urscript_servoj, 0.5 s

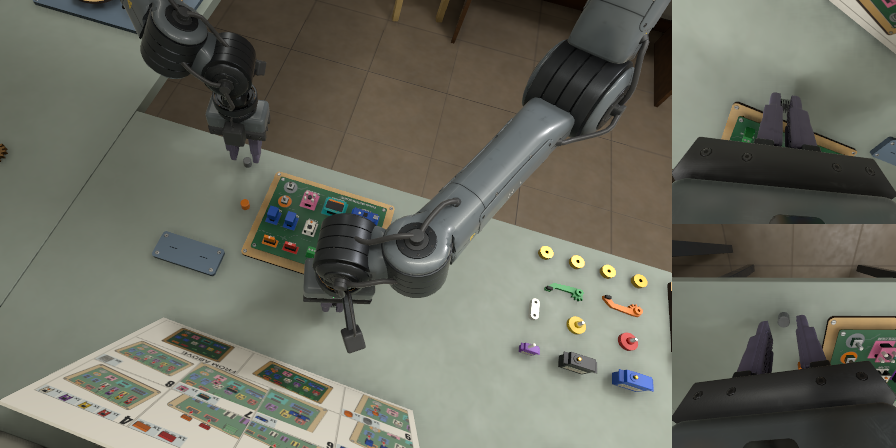R joints -5 44 -52 110 -47 -62 95, 175 -190 41, 0 0 -100, -19 98 0, 31. L joints 13 5 -32 73 -54 -76 -80, 400 51 49, 0 0 -100, 28 -96 1, 11. Torso joints 624. Base. Camera 595 62 703, -45 -6 -89, -29 95 8
servoj([-0.0933, 0.7629, -0.9147, 1.9215, -0.8258, -1.0812, 1.6576]) # right
rq_move(171) # right
servoj([0.2352, 0.0789, -0.5579, 1.2736, -0.9360, -1.3328, -1.3998]) # left
rq_move(226) # left
set_torso([0.624])
set_base([0.000, 0.000, 0.0000])

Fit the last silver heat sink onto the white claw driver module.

servoj([0.0563, 0.0028, -0.6331, 1.5065, -1.1083, -1.5311, -1.3465]) # left
rq_move(255) # left
